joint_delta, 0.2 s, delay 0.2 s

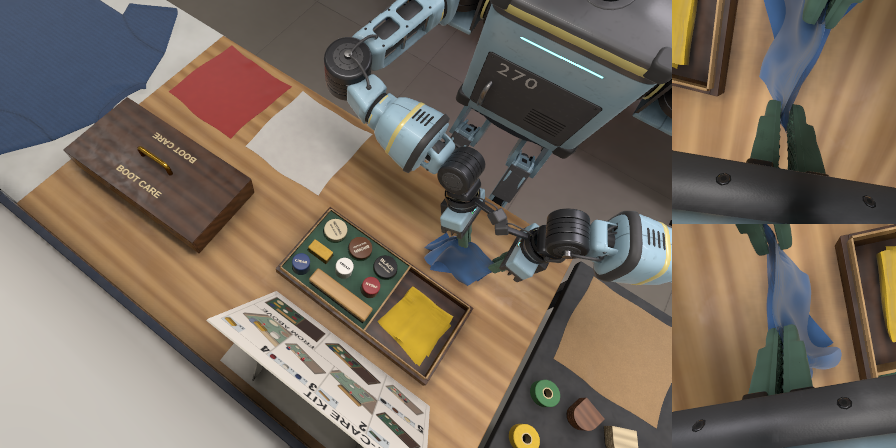R joints 97 21 -93 106 -107 60 -2, 431 47 104, 10 43 -90, 100 -5 9, 3. L joints 94 43 -86 114 78 -77 -21, 442 134 105, 7 -20 -98, -100 3 -8, 8. Torso joints 466. Base. Camera 926 -31 969, -37 -19 -91, -56 82 6

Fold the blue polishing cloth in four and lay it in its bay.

R469480439592275506657503 L443561459634305546594496
